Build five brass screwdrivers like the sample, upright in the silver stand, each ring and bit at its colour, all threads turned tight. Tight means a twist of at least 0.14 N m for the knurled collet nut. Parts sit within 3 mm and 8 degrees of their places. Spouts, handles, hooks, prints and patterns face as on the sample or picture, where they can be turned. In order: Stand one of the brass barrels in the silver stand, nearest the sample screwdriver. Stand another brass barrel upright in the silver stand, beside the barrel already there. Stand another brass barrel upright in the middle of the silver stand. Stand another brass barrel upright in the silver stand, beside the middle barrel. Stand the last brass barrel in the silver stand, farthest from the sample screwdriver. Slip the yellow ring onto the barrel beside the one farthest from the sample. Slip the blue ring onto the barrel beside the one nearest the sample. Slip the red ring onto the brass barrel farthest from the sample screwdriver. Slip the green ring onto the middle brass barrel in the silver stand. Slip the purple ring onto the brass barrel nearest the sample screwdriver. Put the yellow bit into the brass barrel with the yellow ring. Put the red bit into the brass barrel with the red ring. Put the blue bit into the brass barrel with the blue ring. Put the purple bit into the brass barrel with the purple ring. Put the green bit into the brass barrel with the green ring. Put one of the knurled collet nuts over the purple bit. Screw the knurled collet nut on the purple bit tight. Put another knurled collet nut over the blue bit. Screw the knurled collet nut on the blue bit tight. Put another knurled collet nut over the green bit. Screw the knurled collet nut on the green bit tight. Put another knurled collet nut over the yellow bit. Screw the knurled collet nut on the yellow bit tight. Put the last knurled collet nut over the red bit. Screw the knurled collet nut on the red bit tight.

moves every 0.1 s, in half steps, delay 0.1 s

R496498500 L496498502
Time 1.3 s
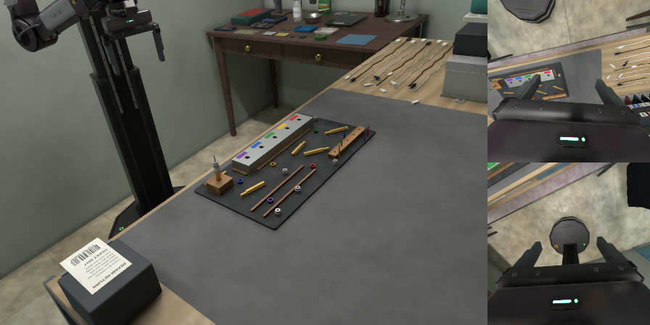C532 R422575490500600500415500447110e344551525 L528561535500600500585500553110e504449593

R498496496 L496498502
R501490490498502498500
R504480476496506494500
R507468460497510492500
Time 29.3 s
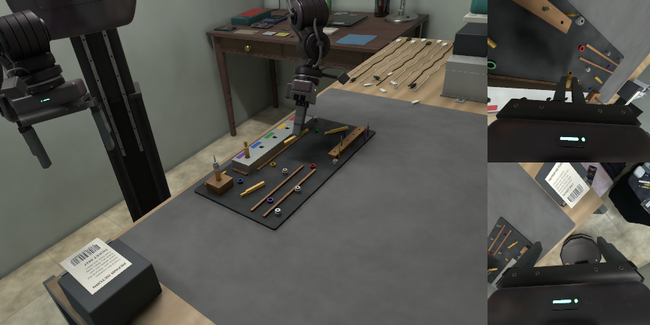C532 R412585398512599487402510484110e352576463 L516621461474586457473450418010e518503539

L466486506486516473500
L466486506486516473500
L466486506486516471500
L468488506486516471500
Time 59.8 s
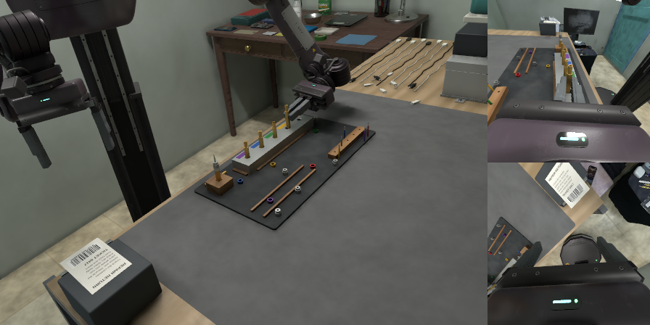C532 R412585398512598487402510484110e352576463 L513620485426526438437502577009e506543538

L500500500500500500500
hold
L500498500
hold
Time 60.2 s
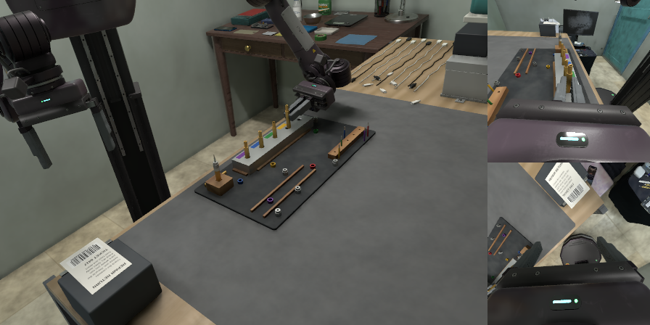C532 R412585398511599487402509484110e352576463 L513620485425525439437502578009e505544538

hold
hold
L496500500502500498500
hold
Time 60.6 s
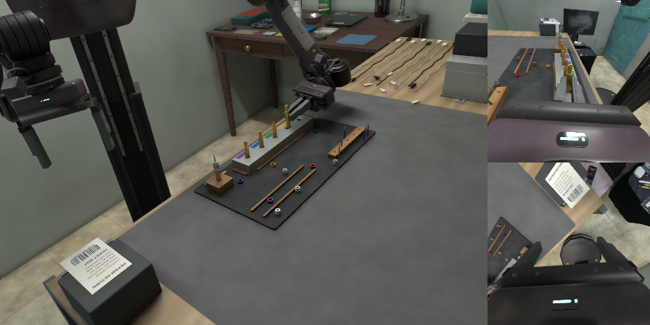C532 R412585398512599487402510484110e352576463 L513620485425526439437502578009e505544538

hold
L498502502
hold
hold
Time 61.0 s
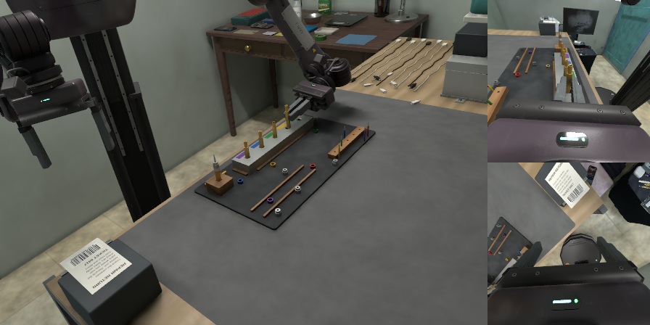C532 R412585398512599487402510484110e352576463 L513620485425526439437502578009e506543537

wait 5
L498502500
hold
L496502500
L494502502
L496502502
L498502504
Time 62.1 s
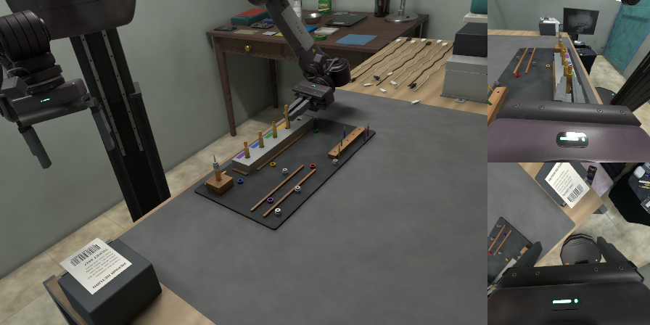C532 R412585398512599487402510484110e352576463 L513620485425526439437502578009e506543538

hold
L500502506
L502502506
L502502504
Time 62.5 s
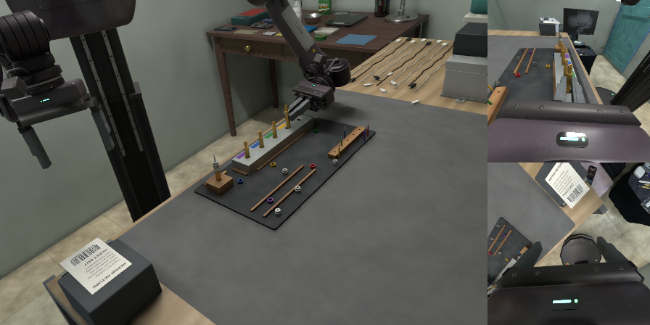C532 R412585398512599487402510484110e352576463 L513620485425526439437502578009e506543538

hold
L500502500
L500502498
L498502498
